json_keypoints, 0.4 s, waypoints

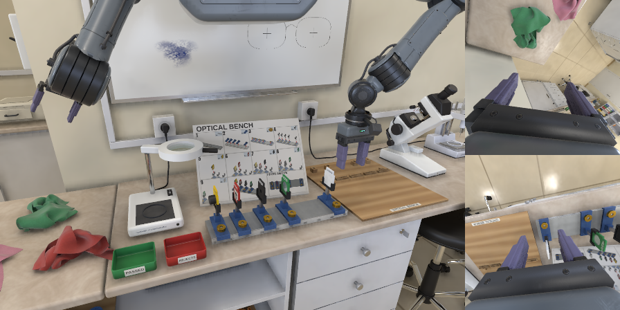R -54 -317 210, 0 0 -100, -16 99 0, 60. L 191 592 351, 0 57 -82, -48 72 50, 94. Base. Camera -766 142 562, 91 -13 -39, -14 -99 -2
{"right": {"points": [-54.4, -316.7, 330.3, -47.8, -356.8, 210.4, -60.4, -277.5, 210.1]}, "left": {"points": [190.8, 523.6, 449.9, 163.6, 633.0, 379.6, 217.9, 550.6, 322.6]}, "base": [0.0, 0.0, 0.000]}

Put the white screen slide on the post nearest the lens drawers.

{"done": true}
